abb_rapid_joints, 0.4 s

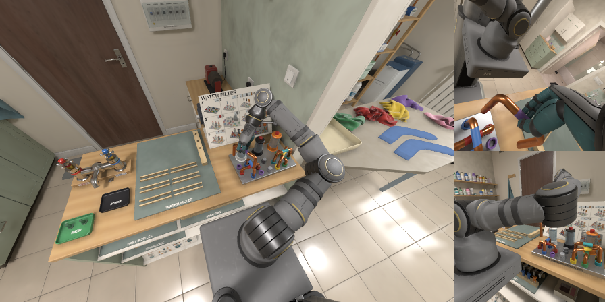R joints 76 86 110 97 -43 109 -83, 372 -70 1052, 0 1 -100, -50 87 1, 9, tips 13 27 104, 17 48 105, 4 49 105. Torso joints 580. Base. Head -19 51. Camera 11 133 1546, 60 -20 -78, -32 -95 0
MoveAbsJ [75.6,85.9,110.1,97.4,-43.4,108.8,-82.7], vmax, fine, tool0;
g_MoveTo 9.3;
Set_thumb [12.9,26.9,104.1];
Set_index [17.3,48.4,105.5];
Set_middle [3.8,49.2,105.0];
Set_torso [579.8];
Set_base [0.0,0.0,0.0];
Set_head [-18.9,51.0];

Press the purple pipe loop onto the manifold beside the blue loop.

MoveAbsJ [76.9,80.0,97.5,94.0,-44.7,112.9,-110.4], vmax, fine, tool0;
g_MoveTo 0.0;
Set_thumb [13.8,39.1,100.4];
Set_index [16.9,39.6,102.3];
Set_middle [4.0,45.5,103.2];
Set_torso [578.8];
Set_base [0.0,-0.1,0.0];
